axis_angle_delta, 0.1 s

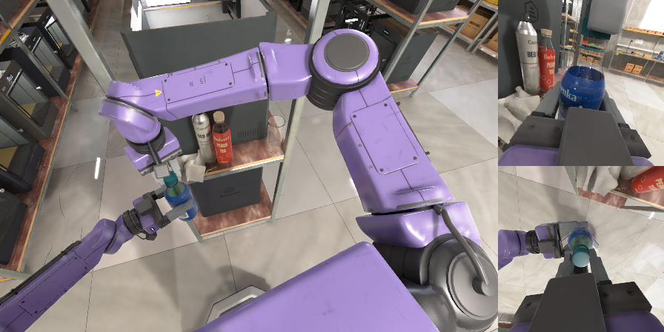R 461 30 252, 0 0 -100, 29 -96 0, 32. L 463 21 145, 19 -98 0, -98 -19 0, 69. Camera 117 -30 699, 53 -24 -81, -41 -91 0

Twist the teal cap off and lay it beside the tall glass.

right position: 0.0 -0.1 0.8; rotation: -0.02 0.00 1.00 2.7; gripper: 2.2
left position: -0.1 0.0 0.2; rotation: -0.93 -0.26 -0.25 0.1; gripper: 6.2
